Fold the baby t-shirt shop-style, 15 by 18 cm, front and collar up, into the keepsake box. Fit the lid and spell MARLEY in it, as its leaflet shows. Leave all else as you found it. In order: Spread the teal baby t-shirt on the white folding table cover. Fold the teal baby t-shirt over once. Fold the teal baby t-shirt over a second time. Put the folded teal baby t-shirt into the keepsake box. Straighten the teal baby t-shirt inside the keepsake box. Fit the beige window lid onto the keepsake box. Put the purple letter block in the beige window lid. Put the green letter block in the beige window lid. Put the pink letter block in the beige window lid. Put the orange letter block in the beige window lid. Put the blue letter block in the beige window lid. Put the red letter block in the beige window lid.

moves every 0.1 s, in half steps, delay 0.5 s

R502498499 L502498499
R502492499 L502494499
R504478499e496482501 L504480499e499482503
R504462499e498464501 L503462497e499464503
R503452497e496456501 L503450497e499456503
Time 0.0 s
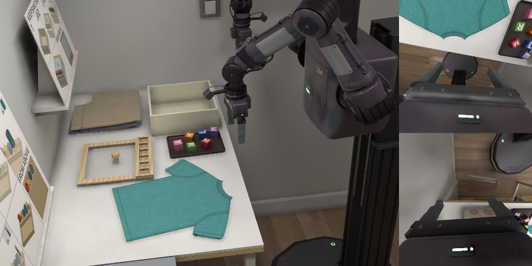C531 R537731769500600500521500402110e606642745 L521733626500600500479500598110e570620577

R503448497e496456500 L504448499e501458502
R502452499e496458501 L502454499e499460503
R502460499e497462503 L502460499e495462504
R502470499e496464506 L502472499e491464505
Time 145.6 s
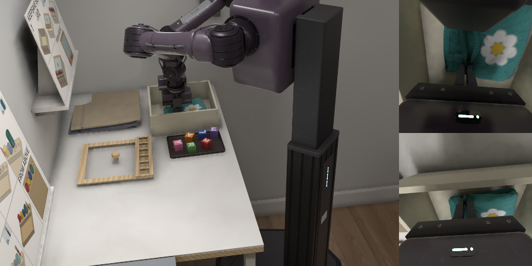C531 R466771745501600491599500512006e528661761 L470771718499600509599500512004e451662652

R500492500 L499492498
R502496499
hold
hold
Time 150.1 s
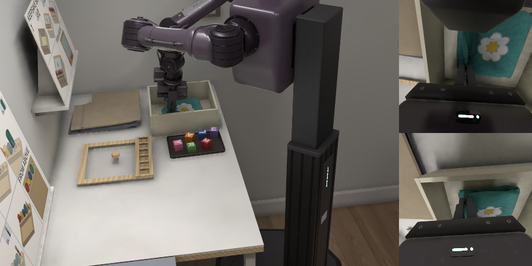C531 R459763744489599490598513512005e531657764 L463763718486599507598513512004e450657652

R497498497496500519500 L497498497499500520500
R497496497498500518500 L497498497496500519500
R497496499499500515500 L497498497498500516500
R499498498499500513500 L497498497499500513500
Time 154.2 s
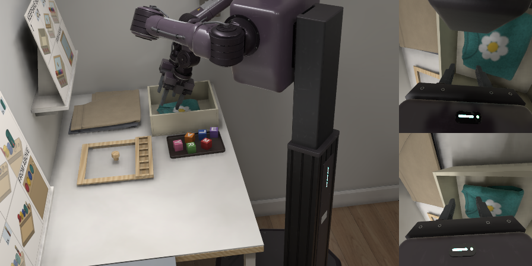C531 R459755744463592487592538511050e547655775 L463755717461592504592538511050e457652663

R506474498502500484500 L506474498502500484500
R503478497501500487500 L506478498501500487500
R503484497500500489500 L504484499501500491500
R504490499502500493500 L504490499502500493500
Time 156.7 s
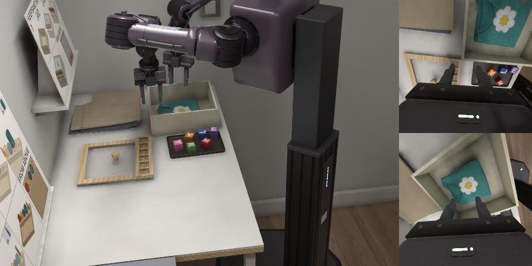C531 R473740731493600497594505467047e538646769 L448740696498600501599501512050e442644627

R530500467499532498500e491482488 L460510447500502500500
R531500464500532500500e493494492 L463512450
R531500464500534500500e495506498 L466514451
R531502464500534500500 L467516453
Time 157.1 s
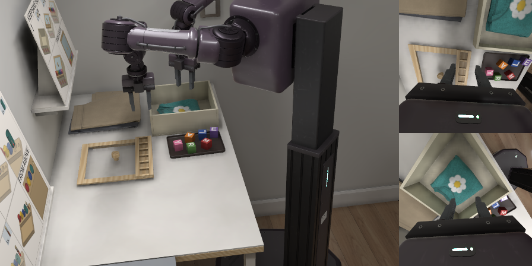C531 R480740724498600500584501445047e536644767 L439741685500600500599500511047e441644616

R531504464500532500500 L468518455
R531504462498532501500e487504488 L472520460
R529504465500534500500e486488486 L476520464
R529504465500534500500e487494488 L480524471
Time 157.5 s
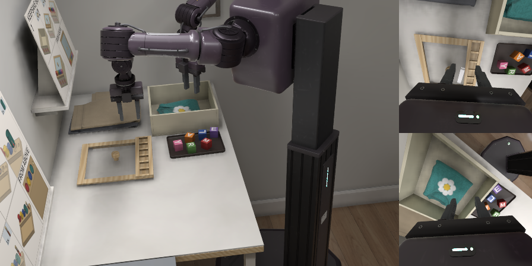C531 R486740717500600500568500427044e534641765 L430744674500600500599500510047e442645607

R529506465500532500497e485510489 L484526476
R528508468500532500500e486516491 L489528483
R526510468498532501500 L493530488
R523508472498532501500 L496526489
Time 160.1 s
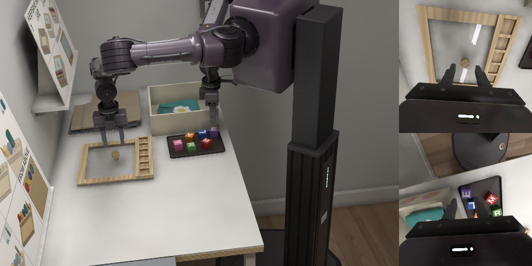C531 R504757693500600500495500400041e523656756 L417759657500600500599500510047e443651598

R503526501 L502520499
R504526500 L502520499
R504526499498502501500 L501520502
R504526499 L501520502500500500497
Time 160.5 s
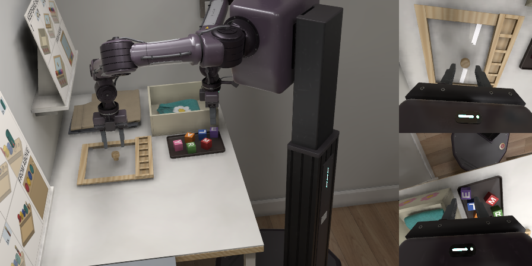C531 R504759692500600500495500400041e523657756 L417760657500600500599500510047e443651599

R503526501501502502500 L502520499
R503524501e495508491 L502518499
R504518499e495504493 L502516499
R502512499 L503510501
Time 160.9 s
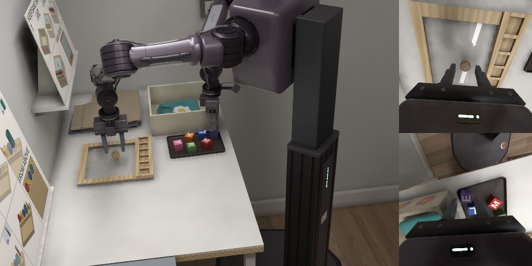C531 R504765693500600500494500400041e523661755 L417765657500600500599500510047e442654600

L503504501
R504502500
hold
R503500501500500500460 L503498501501500502460
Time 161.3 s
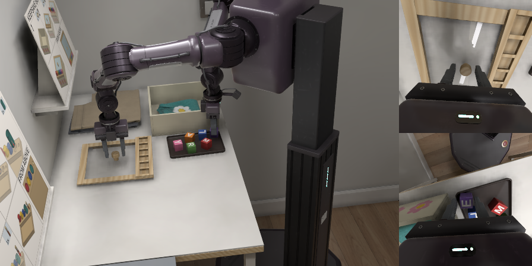C531 R505771693500600500493500400041e522664754 L417770657500600500599500511044e442656602

L503498501501500502460
L504498499500500500470
R502498499
hold
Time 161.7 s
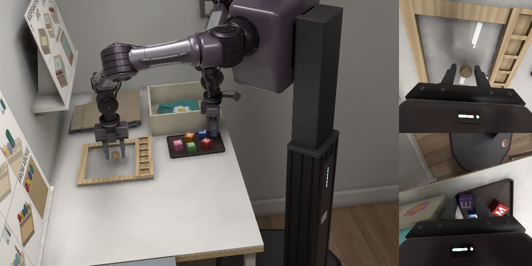C531 R505772692500600500493500400041e522665754 L417771657500600500599500510044e442657603

hold
hold
hold
R504490500 L503494501
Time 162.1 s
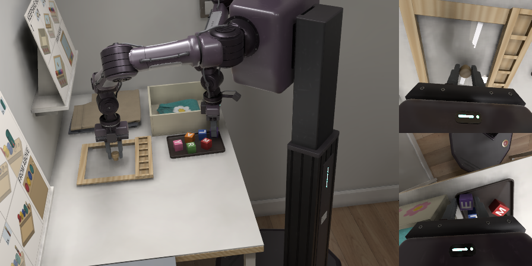C531 R505772692500600500493500400033e522665754 L417771657500600500599500510027e442657602

R504482500 L503490501
R502476499 L503486501
R502470499 L503484501
R504464499 L503482501
R503462501 L503480501
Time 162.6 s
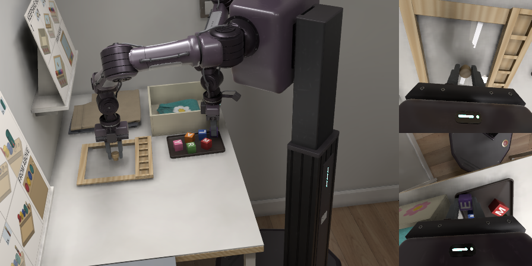C531 R505772692500600500493500400029e522665753 L417771657500600500599500510027e442657602

R503456501 L502478499
R504450500500496500500 L502478499
R505444502500494500500e505460507 L504476500e501484502
R507442506500494500500 L504474500
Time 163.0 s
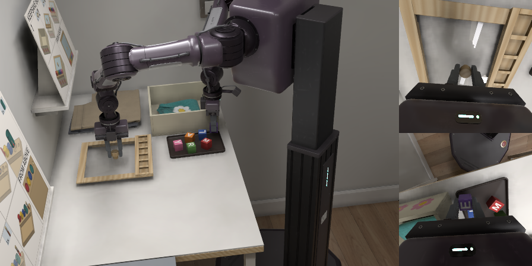C531 R505766692500600500493500400029e522663754 L417769657500600500599500510027e442656602

R509444507500492500500 L503474501
R510448509500492500500 L504472500
R509454513499488498500 L503472501
R510462520500484500500 L502470499
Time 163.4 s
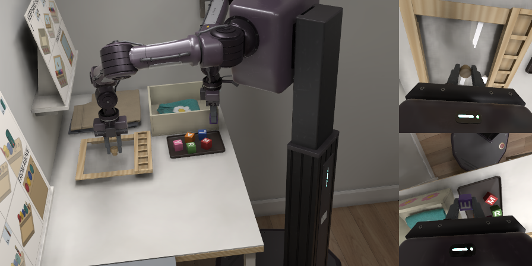C531 R505756692500600500495500400029e523657756 L417765657500600500599500511027e442654600

R512466530500482500500 L504472499
R513468540500482500500e537454524 L504472500
R515470550500480500500e546442525 L504470500
R515472556500480500500e555456530 L503470501
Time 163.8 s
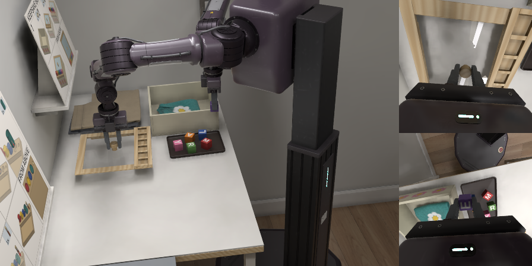C531 R506744694500600500501500400029e526649759 L417760657500600500599500510027e443651599

R513478557500480500500 L504472500
R514486559500480500500 L504472500
R511492556500482500500 L504472500
R510496554502484499500 L503472501
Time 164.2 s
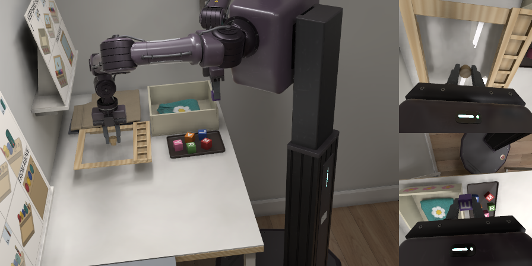C531 R508737701500600500515500401029e532641764 L417755657500600500599500510027e443649597

R509498552502484499500 L505474502
R508498553500484500500 L507476502
R507498551501486502500 L508478503
R506498549501486502500e542494514 L507480506
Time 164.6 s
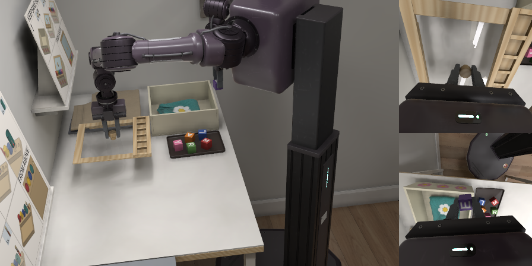C531 R511733714500600499530500405029e545635771 L417749657500600500599500510027e444647596

R505498547500486500500 L507482506
R503498542500488500500 L507482506
R503498535502492499500 L507484506
R503498531502492499500 L507486506
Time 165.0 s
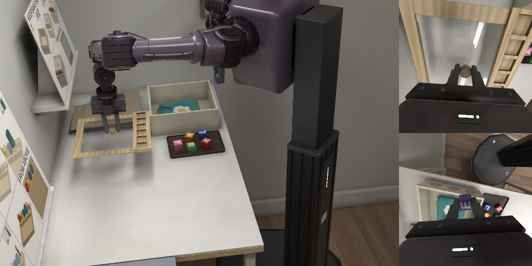C531 R512733726500600500541500409029e556635776 L418744657500600500599500510027e444645594

R504498526501492502500 L506488504
R503498520501494502500 L505490502
R502500512 L504492500
hold
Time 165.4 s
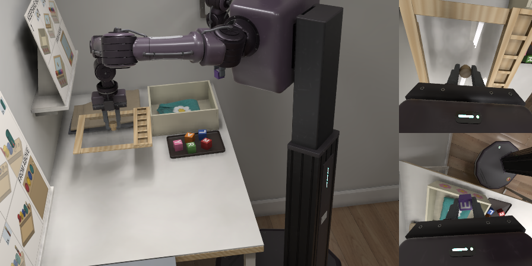C531 R512733735500600500550500413029e564634778 L419741659500600500599500511027e444644595

hold
R503498497
L504496500
L509496507
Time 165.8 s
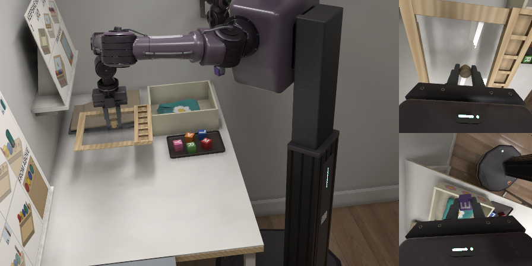C531 R513732741500600500554500416029e569635779 L419739660500600500599500510027e444644595

L514496514
L515496518
L519494521
L522494524
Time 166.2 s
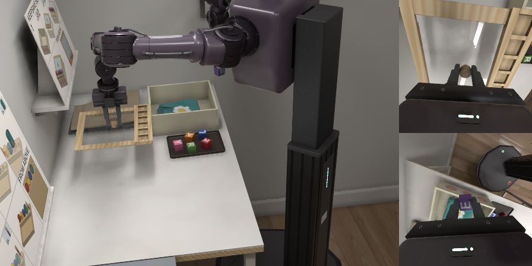C531 R513732741500600501554501416029e569635779 L419739660500600500599500510027e445643595

L523496527e494492530
L524496529
L527494532
L531494535
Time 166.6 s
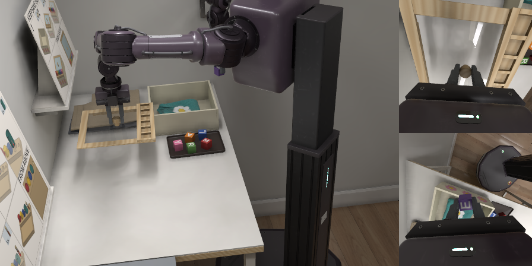C531 R513732741500600501554501416029e569635779 L422739663500600500599500511027e444643597

L532496539
L534496543
L536496544
L538496548
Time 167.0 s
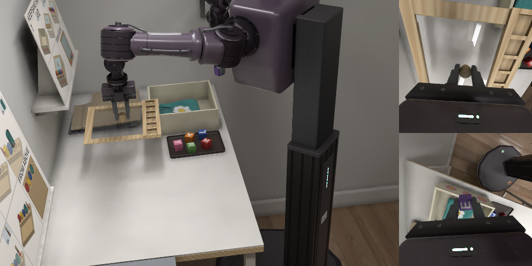C531 R513732741500600501554501416029e569635779 L426739669500600500599500511027e443642601

L538496550e499496554
L540496549
L540496549
L540496549
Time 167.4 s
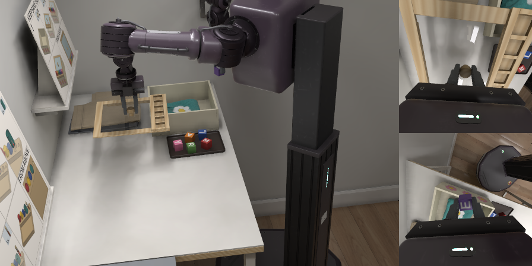C531 R513732741500600501554501416029e569635779 L433738678500600500599500511027e442643608

L541496551
L541498551
L541498551e515488561
L541498551e519482566
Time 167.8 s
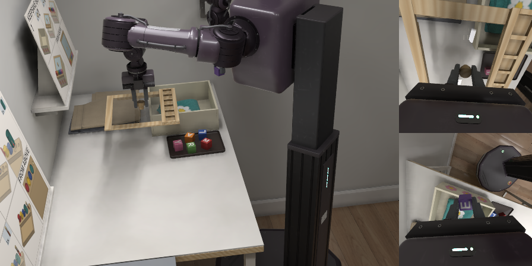C531 R513733741500600500554501416029e569635779 L441738689500600500599500511027e442642619

L539496551500498500500e520492563
L541500551e520500559
L539502551502500499500
L538500548
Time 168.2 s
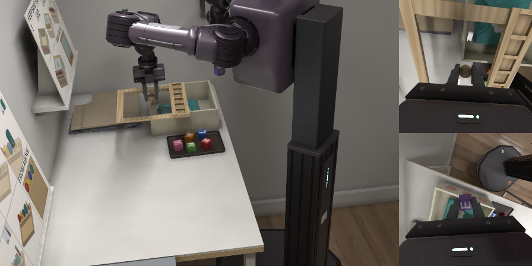C531 R513732741500600501554501416029e569635779 L450738701500600500599500511027e443643630

L536502544
L532502539
L531502535
L527502530
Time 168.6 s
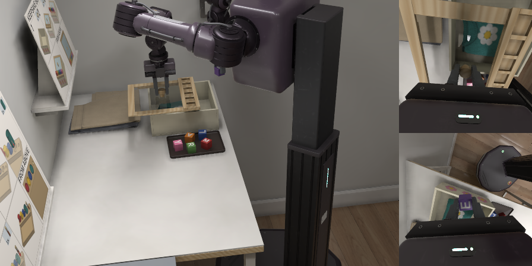C531 R513733741500600500554500416029e569635779 L459739712500600500599500512027e447641643

L523502527
L519506523
L518512519
L515516516
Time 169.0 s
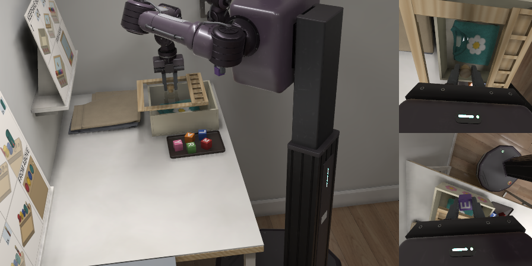C531 R513733741500600500554500416029e569635779 L466740722500600500599500511027e452643654

L513516512
L511516511
L509512507
L505506502
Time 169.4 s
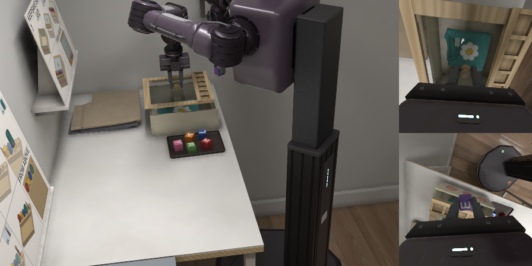C531 R513733741500600500554500416029e569635779 L471742729500600500599500511027e456645660

hold
hold
hold
hold
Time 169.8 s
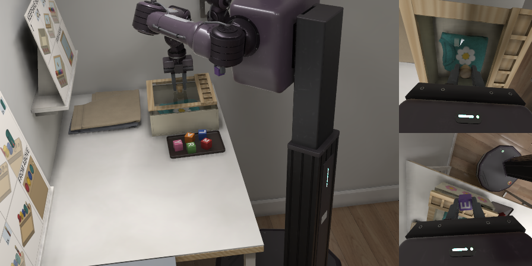C531 R513733741500600500554500416029e569635779 L473746732500600500599500511027e459648664

hold
L500496494
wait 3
L501498497
L501500497
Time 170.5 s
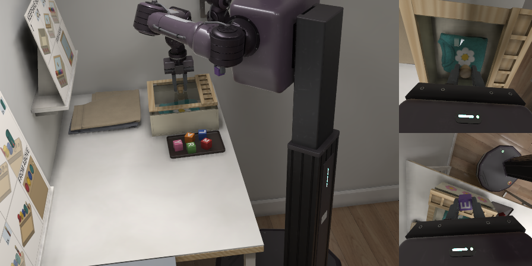C531 R513733741500600500554500416029e569635779 L474747733500600500599500511027e459649665

L502502495
L502504495500498500500
L500506496e507500508
L500506496500500500500
L501504497
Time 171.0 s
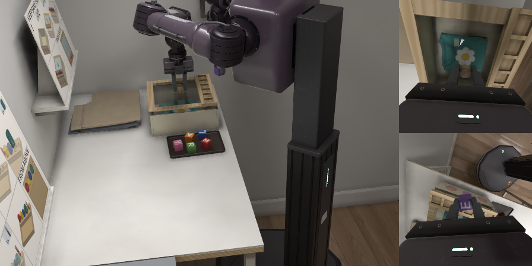C531 R513733741500600500554500416029e569635779 L474747732500600500599500511027e459649665

L501504497
L501504497
L500504496
L500504496
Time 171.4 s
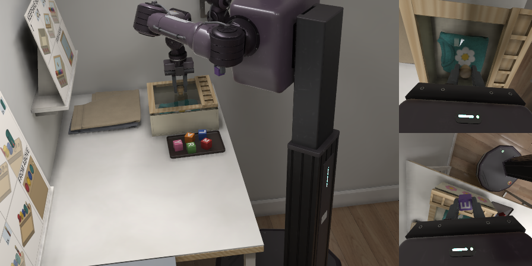C531 R513732741500600500554500416029e569635779 L474748732500600500599500512027e459649665

hold
hold
L501504497
L501506497
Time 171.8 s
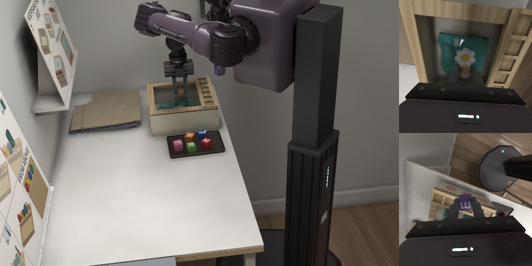C531 R513733741500600500554500416029e569635779 L474750732500600500599500512027e460650666

L501508497
L501510497
L501512497
L501514497
L501516497
L501518497
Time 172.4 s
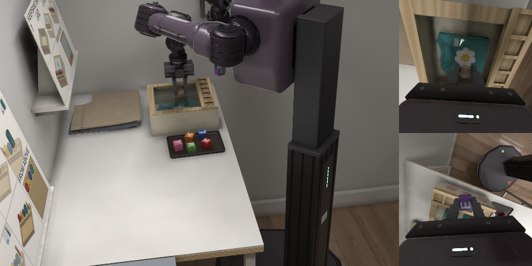C531 R513732741500600500554501416029e569635779 L474751732500600500599500512027e460651666

hold
L500516496
hold
hold
L500510496
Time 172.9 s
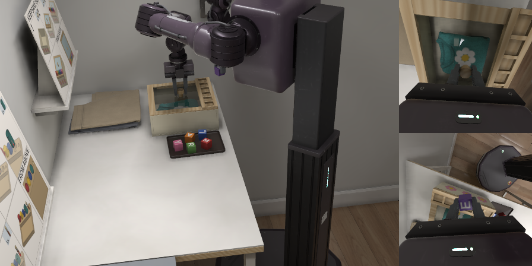C531 R513732741500600501554501416029e568635779 L474751732500600500599500512027e460651666

L500506496
L500502496
L500498496
L500494496
L500490496
hold
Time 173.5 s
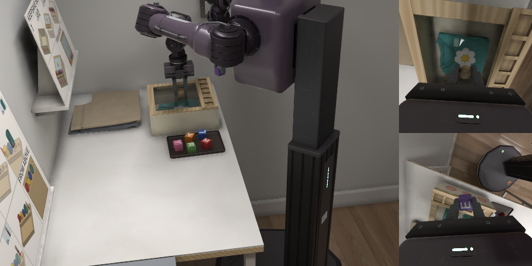C531 R513733741500600500554501416029e568635779 L474751732500600500599500512027e460651666

L501494497
hold
hold
L501492497
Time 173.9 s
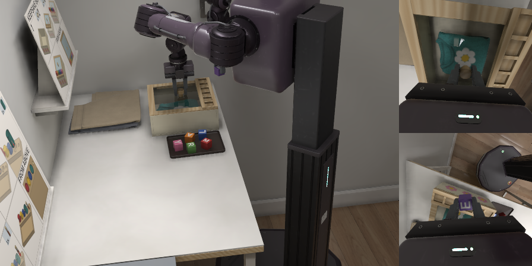C531 R513733741500600500554500416029e569635779 L474751732500600500599500512027e460651666

L501486497
L500484496
L500484496
L501488497
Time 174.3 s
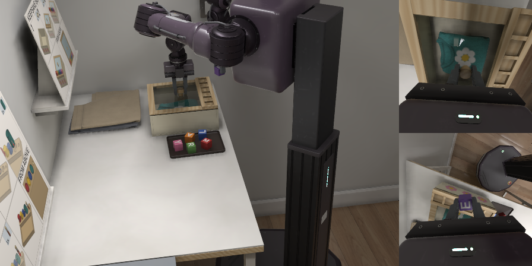C531 R513732741500600500554501416029e569635779 L474750732500600500599500512027e460651666

hold
L503500497
L501504497
L501508497
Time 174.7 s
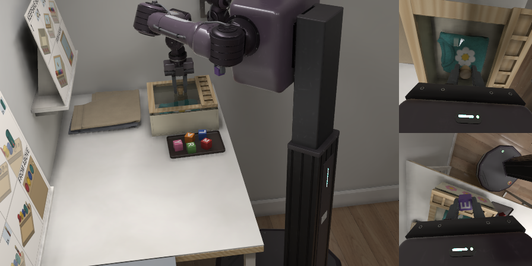C531 R513732741500600500554500416029e569635779 L474748732500600500599500512027e459650665

L500510496
L500510496
L501510497
L501508497
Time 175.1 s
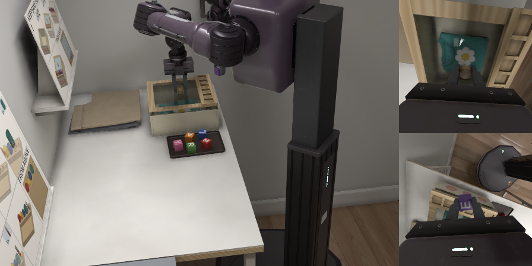C531 R513732741500600500554500416029e569635779 L474748732500600500599500512027e459649665

L500508496
L500510496
L500516496
L500520496
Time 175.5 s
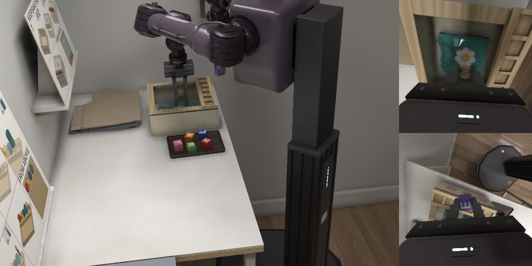C531 R513732741500600500554500416029e569635779 L474750732500600500599500512027e459651665

L500524496
L500524496
L500522496
hold
